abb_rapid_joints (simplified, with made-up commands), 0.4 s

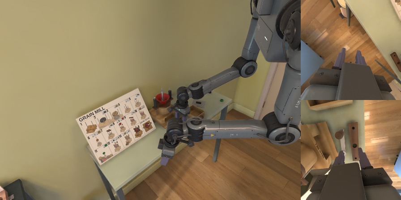R joints 1 -3 -24 73 14 -72 135, 402 -94 80, 5 -2 -100, -82 57 -5, 45. L joints -8 -1 3 97 3 -74 -3, 435 270 167, 26 2 -97, 6 -100 0, 34. Torso joints 704. Base. Camera 300 790 908, 25 -77 -59, -96 -25 -9
T_ROB_R: MoveAbsJ [1.2,-2.9,-24.2,73.1,14.3,-72.5,135.4], v10, fine, tool0;
T_ROB_R: g_MoveTo 44.7;
T_ROB_L: MoveAbsJ [-8.4,-1.3,3.4,97.3,3.0,-73.8,-3.0], v10, fine, tool0;
T_ROB_L: g_MoveTo 34.2;
Set_torso [703.9];
Set_base [0.0,0.0,0.0];

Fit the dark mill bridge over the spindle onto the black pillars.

T_ROB_R: MoveAbsJ [3.6,-6.6,-21.1,64.1,13.8,-69.1,137.8], v100, fine, tool0;
T_ROB_L: MoveAbsJ [-8.4,-1.3,3.4,97.3,3.0,-73.8,-3.1], v10, fine, tool0;
Set_base [-0.1,0.0,0.0];
